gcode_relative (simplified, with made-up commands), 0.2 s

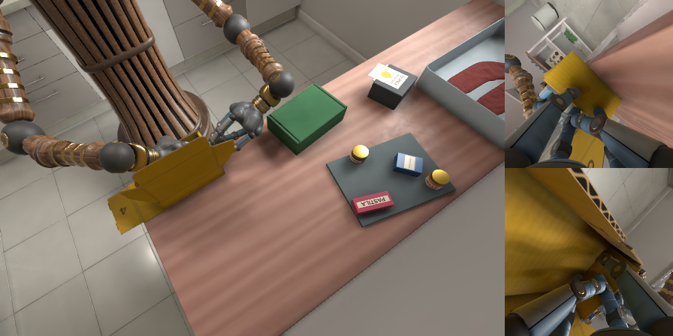R 713 42 815, -8 63 -77, 8 77 63, 0, tips 0 25 162, 32 5 189, -1 28 187, -32 3 190. L 732 121 840, -1 -89 -46, 0 46 -89, 0, tips 0 -28 159, 29 -7 188, -1 -38 191, -31 -4 189. Base. Camera 1218 6 1575, -42 19 -89, 54 84 -8

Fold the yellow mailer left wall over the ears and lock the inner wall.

T1 G91 G1 X-0.4 Y-2.0 Z-2.0
T1 M100 (thumb) 0.0 1.4 -2.4
T1 M100 (middle) 0.8 5.0 1.4
T2 G91 G1 X-0.1 Y1.1 Z-7.0
T2 M100 (index) -1.1 0.1 0.3
T2 M100 (middle) 0.0 2.8 0.3
T2 M100 (ring) 3.4 1.1 -0.1
